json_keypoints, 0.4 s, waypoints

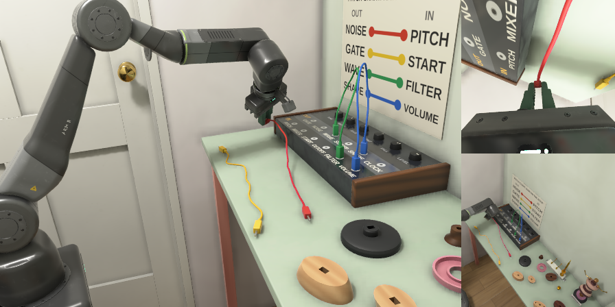R 728 77 76, 24 55 -80, -93 -10 -35, 12. Base. Camera 199 -816 401, 39 84 -38, 89 -45 -8
{"arm": {"points": [698.8, 11.1, 171.5, 742.6, 78.7, 81.1, 713.1, 75.4, 70.0]}, "base": [0.0, 0.0, 0.000]}

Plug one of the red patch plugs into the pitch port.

{"arm": {"points": [717.4, 27.8, 210.3, 754.7, 71.6, 104.5, 739.0, 61.9, 96.9]}, "base": [0.1, 0.2, 0.000]}
